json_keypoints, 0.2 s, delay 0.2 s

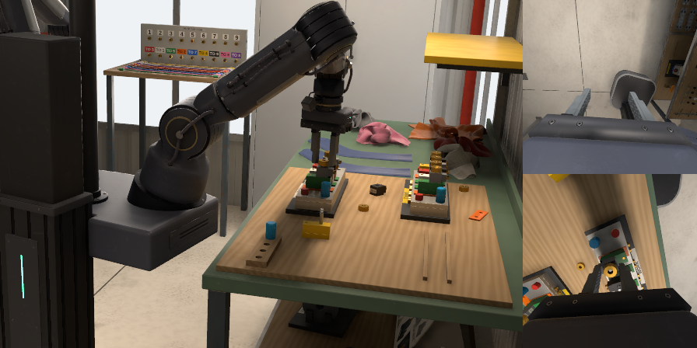R 377 -372 130, 0 0 -100, 6 100 0, 32. L 336 359 168, 0 1 -100, 18 -98 -1, 70. Base. Camera -1213 -973 562, 87 42 -27, 44 -90 4
{"right": {"points": [376.6, -372.0, 249.6, 375.2, -397.8, 129.5, 378.3, -345.5, 129.7]}, "left": {"points": [336.1, 358.0, 288.0, 343.9, 314.9, 167.6, 327.8, 403.3, 168.4]}, "base": [0.0, 0.0, 0.000]}

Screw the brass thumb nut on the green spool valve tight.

{"right": {"points": [376.8, -372.1, 249.6, 376.3, -390.1, 129.5, 377.5, -353.7, 129.6]}, "left": {"points": [336.2, 358.0, 288.2, 344.0, 315.1, 167.8, 327.9, 403.4, 168.7]}, "base": [0.0, -0.1, 0.000]}
